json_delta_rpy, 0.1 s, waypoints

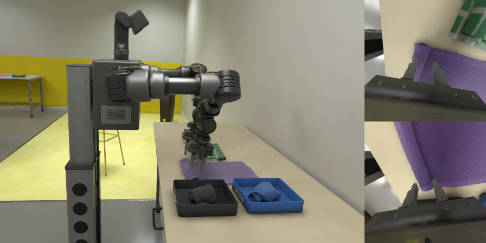R 392 -72 885, -17 0 -98, 98 -1 -17, 38. L 393 129 885, -17 1 -98, 98 -1 -17, 38. Base. Camera 159 -1328 1385, 12 97 -22, 99 -12 5

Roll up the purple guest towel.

{"right": {"position": {"x": -25.3, "y": -0.4, "z": -1.5}, "rotation": {"roll": -0.1, "pitch": -14.1, "yaw": 0.0}, "grip": 0.42}, "left": {"position": {"x": -25.1, "y": -0.1, "z": -1.2}, "rotation": {"roll": -0.1, "pitch": -14.2, "yaw": 0.0}, "grip": 0.41}, "base": {"forward": 0.1, "left": 0.0, "turn_left": 0.0}}
